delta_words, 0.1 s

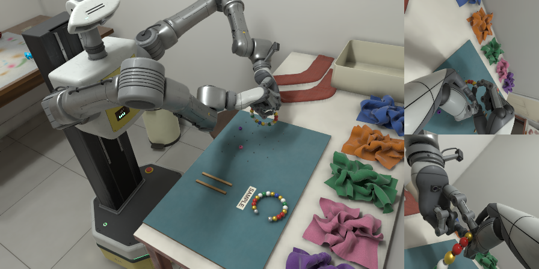R 173 666 865, 66 75 -4, 75 -66 2, 3, tips 17 36 122, 19 64 125, 7 48 68, -12 46 60. L 136 648 891, -45 7 -89, -55 -81 21, 1, tips 17 -38 134, 17 -63 135, 7 -49 68, -11 -47 60. Camera 786, -7 65 76, 99 11 0

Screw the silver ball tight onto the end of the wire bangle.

R right 1 away 1 tipnear 7 ccw 8 open 1t500499500i500501500m500500500r500500500 L right 0 tipaway 0 close 1t507485495i503517493m500500500r500500500
